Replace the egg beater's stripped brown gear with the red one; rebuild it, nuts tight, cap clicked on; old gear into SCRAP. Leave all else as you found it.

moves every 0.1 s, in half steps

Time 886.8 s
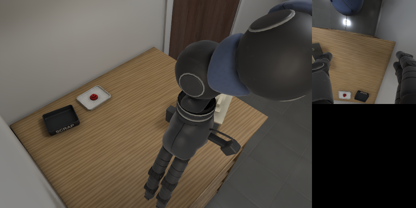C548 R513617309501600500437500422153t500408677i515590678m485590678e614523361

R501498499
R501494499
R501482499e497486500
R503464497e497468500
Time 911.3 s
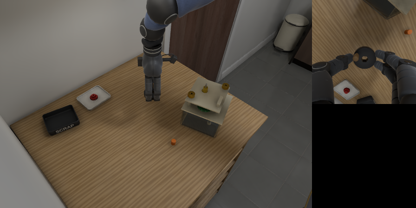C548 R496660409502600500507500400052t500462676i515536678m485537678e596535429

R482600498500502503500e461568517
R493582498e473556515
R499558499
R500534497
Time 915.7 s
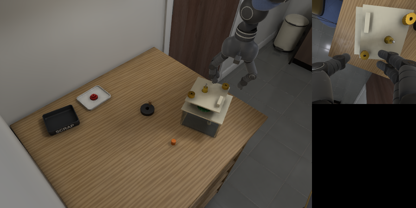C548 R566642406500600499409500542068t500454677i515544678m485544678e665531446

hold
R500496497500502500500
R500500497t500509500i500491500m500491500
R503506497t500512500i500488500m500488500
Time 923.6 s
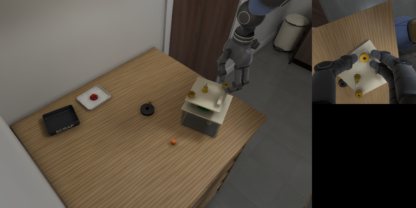C548 R565645407500600500532500405030t500473676i515525678m485525678e664529445

R503498497500594500500e505512509
R503498497500594500500
R502496496500592500500e504512507
R503498494499592499500
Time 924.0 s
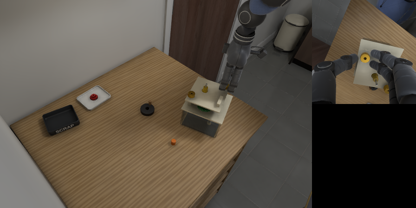C548 R566645407500600500462500407030t500473676i515525678m485525678e664531446

R503498494500592500500e505510506
R502498496500594500500
R502498496499592501500e508510506
R502500496499594501500
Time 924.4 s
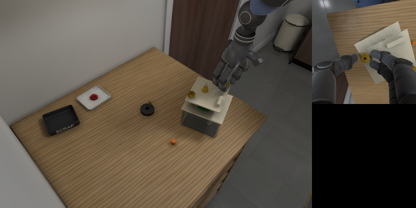C548 R566645407500600500411500454030t500473676i515525678m485525678e664533447

R502500493500592500500
R500502494500594500500e501512507
R500502494500592500500
R500500494500582500500e503510506
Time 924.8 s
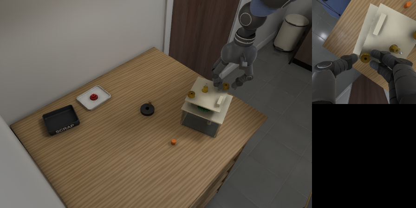C548 R566646406500600500403500523030t500473676i515525678m485525678e664534448

R500500494499546501500
hold
hold
R500496500t500501500i500499500m500499500
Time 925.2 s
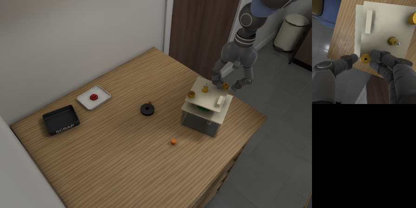C548 R566647406499600499409500543030t500473676i515525678m485525678e664535449

R500496500501496499500t500504500i500495500m500495500
R501498499501492499500
R500498497500490500500t500504500i500495500m500495500
R500498497500486500500t500504500i500495500m500495500
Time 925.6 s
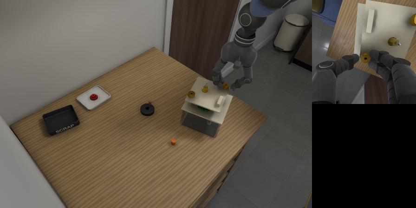C548 R566646407500600500407500538022t500477676i515521678m485521678e664535449

R500498497500476500500t500504500i500501500m500495500
R500498497500448500500t500504500i500501500m500495500e506498500
R501496499500420500500t500501500m500501500
R501496499503410500500t500502499i500496499m500498499e504498499
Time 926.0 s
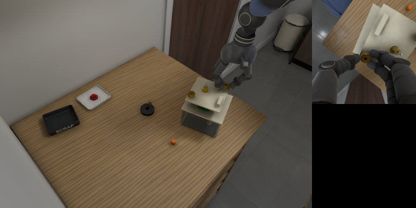C548 R566646407500600499400500501017t500480677i515522678m485518679e664534448

R501498499503406500500t500505498i500493498m500495498
R500498497500406500500t500507497i500491497m500492497e503496497
R500498497500408500500i500492498
R500496497501408499500e501496499
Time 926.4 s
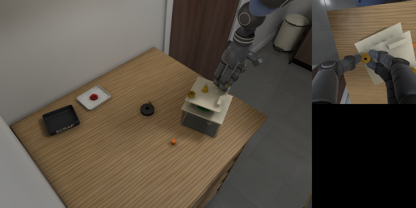C548 R566647407500600499423499436015t500482676i515519678m485518678e664533447

R501496499501406499500i500494499
R500496497501406499500i500494498e503496497
R500498497500408500500
R500498497500406500500e500494497
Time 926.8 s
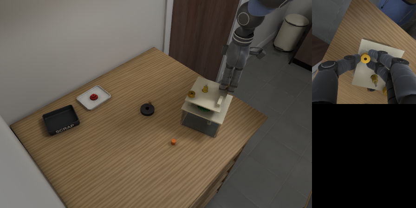C548 R565646408500600499483499401015t500481676i515519678m485517678e664532446

R500498497503406500500
R500496497503406500500e499494496
R500496497501404499500
R500498497500404500500e503496497
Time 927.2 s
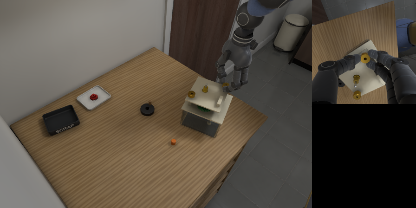C548 R565646407501600500553500415015t500481676i515519678m485517678e663530445

R500498497500404500500
R502496496503404500500e503496497
R502498496503404500500t500508497m500495498
R502498496500404500500e504494496
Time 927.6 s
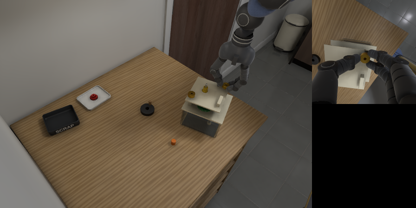C548 R565647407500600501596500472015t500480676i515518678m485516677e662528444

R502496496500404500500
R502496496503402500500
R502498496503402500500e503496497
R502498496501402499500
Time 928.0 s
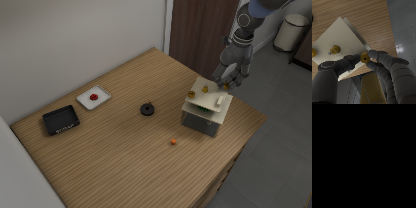C548 R565647407500600501590500544015t500481676i515518677m485517677e663526443

R502496496500404500500e506496497
R502498496500404500500
R503498497500406500500e506496497
R503496497501406499500
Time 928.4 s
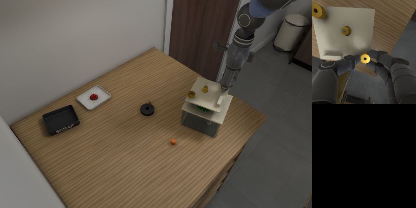C548 R565647406500600500538500592014t500481676i515518678m485517677e663524442

R503496497503406500500
R503498497501408501500e510500499
R503498497500430500500
R502498496500466500500
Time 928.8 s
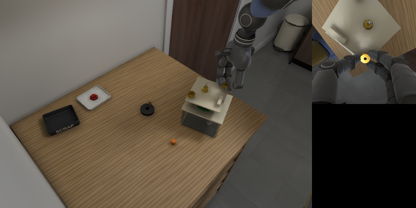C548 R566646406499600500475500597014t500481676i515519678m485517677e664523441

hold
Rt500506498i500496499m500497499
Rt500505499i500497499m500498500
R500498497500502500500t500502500i500498500m500499500
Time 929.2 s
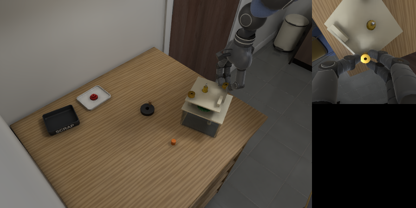C548 R566646406499600500471500596015t500481676i515519678m485518678e664523441

R500498497500506500500t500500499i500499500m500499500e501516510
R500498497500512500500t500499500i500501500m500501500e499530520
R500498497500518500500t500497500i500502500m500502500e501532521
R499496496500538500500t500496500i500504500m500504500
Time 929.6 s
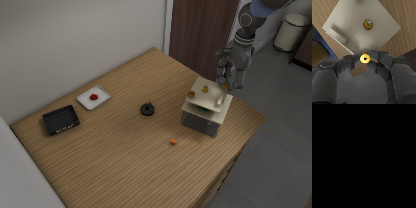C548 R566646406499600500479500598018t500479676i515521678m485519678e664527444

R499494496500568500500t500495500i500505500m500506500
R497494497500586500500t500495500e500510506
R497494497500592500500m500504500
R499494499500594500500e501508504
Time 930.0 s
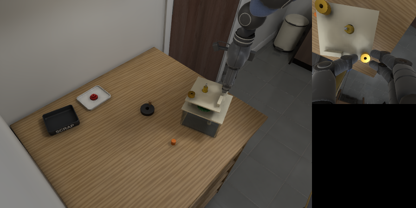C548 R565646406500600500546500589029t500473676i515525678m485525678e663528445

R499494499500594500500
R499496499500592500500e501510507
R497498500499594501500
R497498500499592501500e503510506
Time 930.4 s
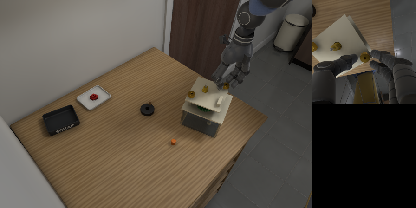C548 R565645407500600500589500546030t500473676i515525678m485525678e663530446

R500496500500594500500e502492496
R501496499500594500500e503492494
R500496497500596500500
R503498500500598500500e504512507
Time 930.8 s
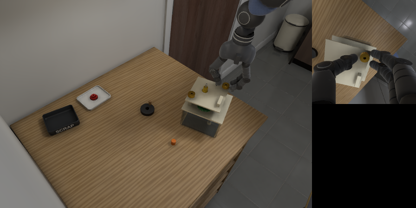C548 R565645407500600500594500467030t500473676i515525678m485525678e663529445

R501498501500596500500
R501498499500592500500e504512507
R501498499500594500500
R503496497500594500500e507512507
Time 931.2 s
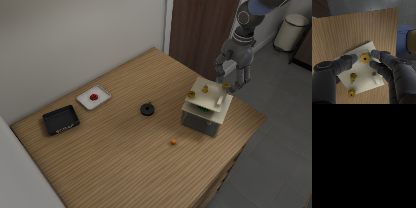C548 R565645408500600500549500413030t500473676i515525678m485525678e663531446

R503496497499592501500
R503498497499592501500e508510506
R503498497500592500500
R502496496500594500500
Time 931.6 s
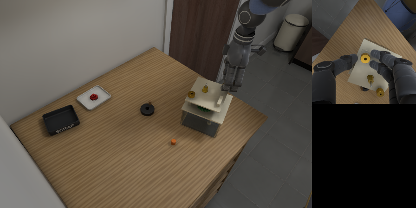C548 R566645408500600500481500402030t500473676i515525678m485525678e664532447

R502498496500594500500e505512509
R503498497499592499500
R503498494497594500500e507510504
R503498494499594501500
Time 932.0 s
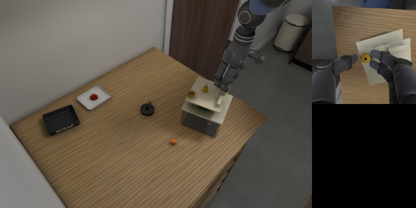C548 R566645407500600499422500438030t500473676i515525678m485525678e664534448

R502498496500594500500
R500500494500594500500e501512507
R499502493500592500500
R500502494500592500500e503510506
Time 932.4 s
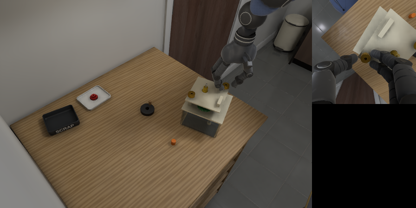C548 R566646407500600500400500504030t500473676i515525678m485525678e664536449

R500502494500594500500
R500500494500568500500
R502498496500532500500
R500496497
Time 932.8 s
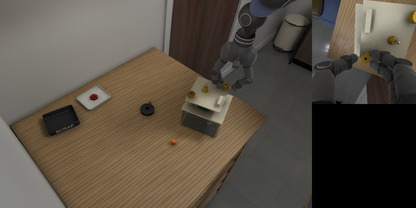C548 R566646407500600500410500543030t500473676i515525678m485525678e663537450

hold
Ri500499500m500499500
R500498497500498500500t500504500i500495500m500495500
R500498494500496500500
R500498494500494500500i500495500m500495500e506500500
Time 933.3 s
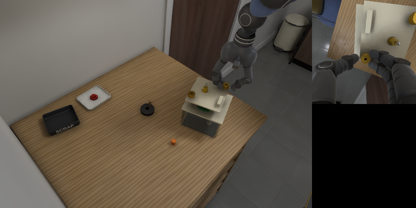C548 R566647406500600500409500541023t500476676i515522678m485522678e663537450

R500498497500492500500t500504501i500495500m500495500e507498499
R500496497500488500500t500504501i500495500m500499500
R500496497500482500500t500504500i500498500m500501500
R501498499500460500500t500506500i500500499
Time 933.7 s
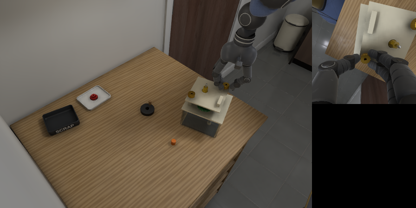C548 R566646407500600499404500529018t500480677i515519679m485521678e664536449

R501498499500430500500t500503499i500497499m500497499e507502502
R501498499501412501500t500505498i500494498m500493498
R499498499503408500500t500507496i500490497m500491497e503498500
R499498499501406499500t500508496m500491497
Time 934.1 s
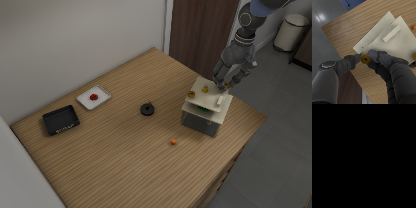C548 R566647407500600500406500465015t500481676i515518678m485519678e664536449

R499496499501406499500t500508497e501496499
R500496500500406500500i500493498m500493498
R500496497500406500500e504496499
R499498499501406501500
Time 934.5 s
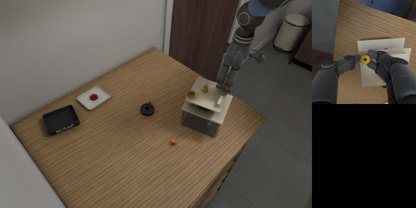C548 R566647407500600499452499412015t500481676i515517678m485519678e664534448

R499496499503408500500e502494496
R499496499501408499500
R497498497501408499500e499496499
R499498496500406500500
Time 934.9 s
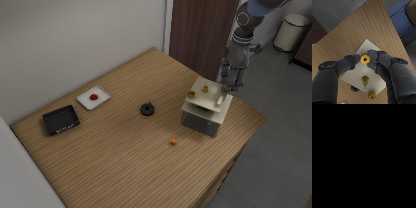C548 R565646408501600500520500402015t500480677i515517678m485518678e663532447

R499498496501404501500e503494497
R499498496501404501500
R497496494503402500500e499494496
R497498494501404499500
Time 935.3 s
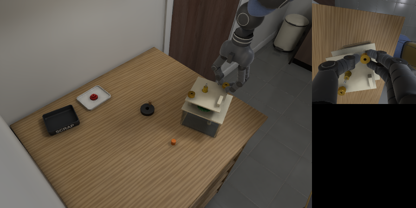C548 R565646407500600500581500441015t500480677i515517678m485518678e663530446

R499498493501404499500e501496499
R500498494500404500500
R500498494500402500500e506496497
R502498493500404500500
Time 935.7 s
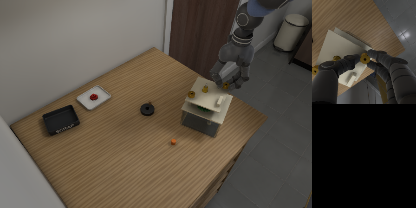C548 R565646407500600500599500510015t500480677i515517678m485518678e662529445

R502498493501404501500e506496497
R502498493501404501500
R502498493500406500500e504498499
R503498494500408500500
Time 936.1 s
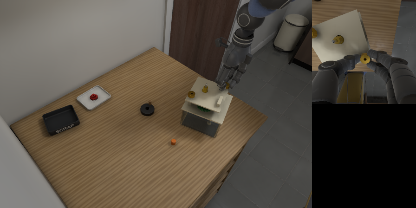C548 R565646406500600500568500573015t500480677i515517678m485518678e662527444

R503498494500406500500e507498499
R503498494501406499500
R503498494501408499500
R503498494500408500500e510500499
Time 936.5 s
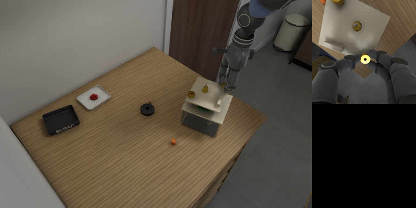C548 R565646406500600500504500600015t500481677i515517678m485518678e663526443

R504498496500412500500
R504498496500446500500
hold
R502498496500498500500
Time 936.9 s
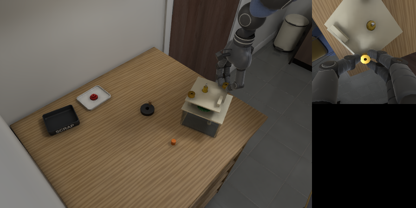C548 R565646406500600500471500596015t500481676i515518678m485518678e664525442

hold
Rt500507498i500495498m500496499
R502498496500504500500t500502499i500498499m500499499
R502498496500510500500t500499500i500501500m500501500
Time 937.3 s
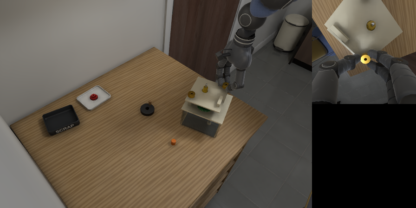C548 R565646406499600500472500596016t500481677i515518678m485519678e664525442

R502498496500516500500t500497500i500502500m500502500
R500498497500526500500t500496500i500503500m500503500e501502501
R500496497500554500500t500495500i500504500m500504500
R497494497500580500500t500495500i500507500m500505500
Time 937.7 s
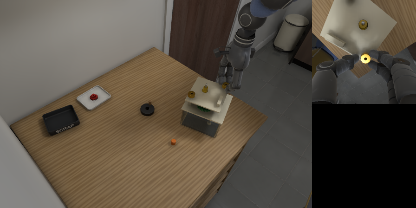C548 R565646406500600500503500600024t500476677i515522679m485523678e664525442

R497494497500592500500t500496500m500503500e500510506
R499494499500594500500i500503500m500502500
R499494499500594500500e503508506
R499496499500594500500
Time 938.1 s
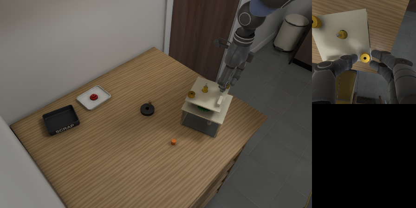C548 R565645406500600500561500579031t500473677i515527679m485525678e663527443

R499496499500594500500i500499500e501508507
R499498499499594501500
R499496499499594501500e504512507
R500498500500598500500
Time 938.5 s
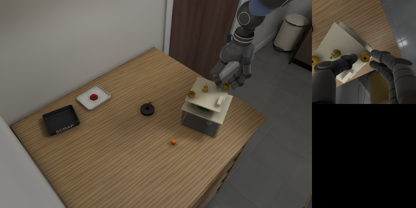C548 R565645407500600500598500520030t500473677i515526678m485525678e663528444

R500498500500598500500e501510507
R500498500500598500500
R501496499500594500500e504512507
R501498499500594500500
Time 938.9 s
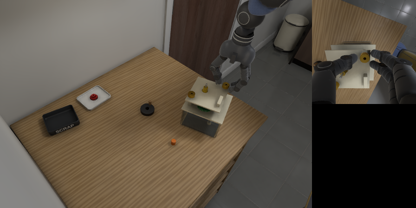C548 R565645407500600500581500441030t500473677i515526678m485525678e663530445

R501496499500594500500e504512507
R503498500500592500500
R503498497500594500500e507510507
R503498497499594501500
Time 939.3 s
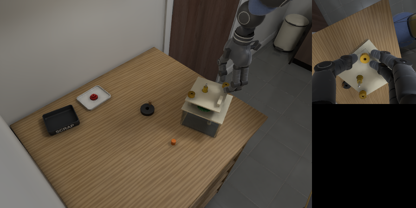C548 R565645408500600500523500403030t500473677i515526678m485525678e663532446

R502496496499594501500e508510506
R503498497500594500500
R502498496499592499500e503510506
R502498496499594499500
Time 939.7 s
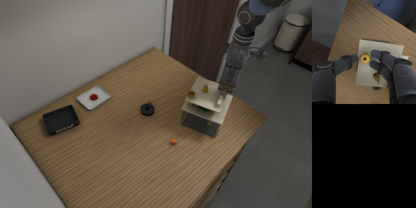C548 R566645407500600499454500411030t500473677i515526678m485525678e664533447

R503496497500594500500e507512507
R503498494500592500500
R503498494500594500500e507512507
R500500494500594500500
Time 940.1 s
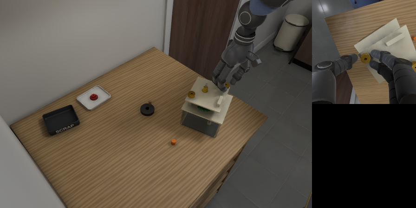C548 R566646407500600500407500463030t500473677i515526678m485525678e664535448

R500500494499592501500e505510506
R500502494499594501500
R500502494500594500500
R500502494500580500500e501510504
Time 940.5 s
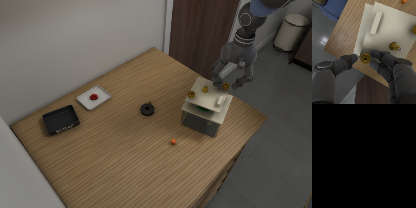C548 R566647407500600500405500531030t500473677i515526678m485525678e664537450

R500498494500544500500
R502496496500514500500
hold
R500498497
Rt500505500i500494500m500495500
